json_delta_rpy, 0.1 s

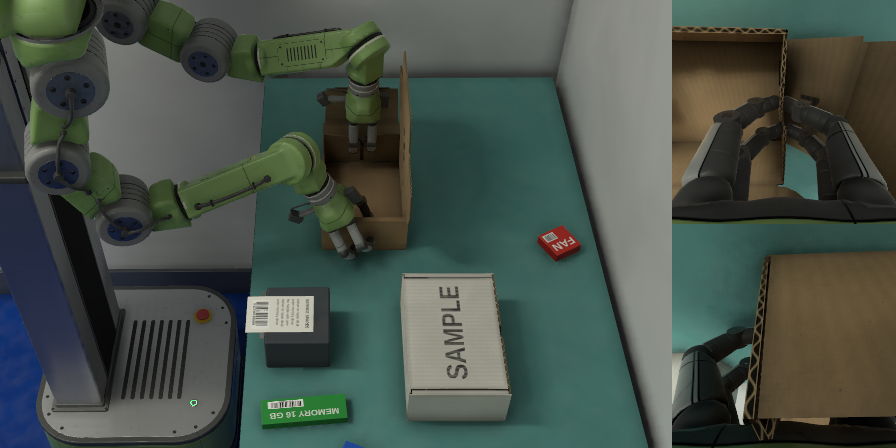R 533 -125 18, 52 0 -85, 1 100 0, 25, tips 18 -21 128, 18 20 128, -18 16 128, -18 -18 127. L 533 111 51, 0 3 -100, 2 100 3, 0, tips 18 3 144, 18 -11 146, -18 -6 145, -18 7 145. Base. Camera 465 -1310 1355, 1 68 -74, 100 -1 0

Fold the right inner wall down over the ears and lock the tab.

{"right": {"position": {"x": 0.0, "y": 0.2, "z": -3.1}, "grip": 0.13, "thumb": {"thumb_x": 0.0, "thumb_y": 3.4, "thumb_z": -0.7}, "index": {"index_x": 0.0, "index_y": -3.2, "index_z": -0.4}, "middle": {"middle_x": 0.0, "middle_y": -3.5, "middle_z": -1.1}, "ring": {"ring_x": 0.0, "ring_y": 3.7, "ring_z": -1.0}}, "left": {"position": {"x": -0.1, "y": 0.3, "z": 0.0}}}
